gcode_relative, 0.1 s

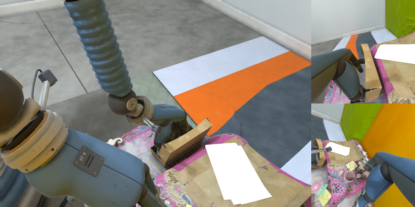R 687 -81 250, 0 0 -100, 100 0 0, 154, tips 26 -17 196, 37 167 198, 7 168 200, -22 168 194. L 772 261 28, 26 -13 -96, -47 -88 -1, 49, tips 27 -23 198, 26 -125 199, 11 -70 120, -18 -65 107. Camera 788 -278 741, -13 72 -69, 97 23 5

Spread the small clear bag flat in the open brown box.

T1 G91 G1 X0.1 Y-0.3 Z-0.2
T2 G91 G1 X-1.7 Y1.6 Z10.1 A0.0 B0.0 C0.0 S40.5
T2 M100 (index) 0.0 -4.2 0.1
